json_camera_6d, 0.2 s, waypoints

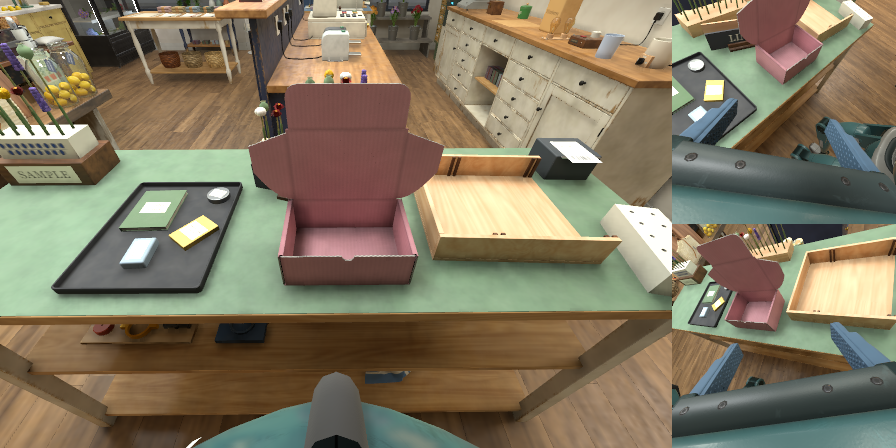R 356 -35 229, -45 -2 89, 89 -13 44, 110. L -319 9 236, 63 13 76, 59 56 -58, 110. Base. Head 0 42. Camera 455, 0 -74 -67
{"right": {"position": [0.356, -0.035, 0.229], "rotation": [-0.108, -0.992, -0.072, 0.889, -0.129, 0.440], "gripper": 0.110}, "left": {"position": [-0.319, 0.009, 0.236], "rotation": [0.506, -0.816, -0.279, 0.585, 0.563, -0.584], "gripper": 0.110}, "base": [0.000, 0.000, 0.000], "head": [0.001, 0.739]}

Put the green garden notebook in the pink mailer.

{"right": {"position": [0.355, -0.037, 0.232], "rotation": [-0.121, -0.990, -0.076, 0.873, -0.142, 0.466], "gripper": 0.110}, "left": {"position": [-0.319, 0.009, 0.236], "rotation": [0.506, -0.816, -0.280, 0.585, 0.563, -0.584], "gripper": 0.110}, "base": [0.000, 0.000, 0.000], "head": [0.004, 0.739]}
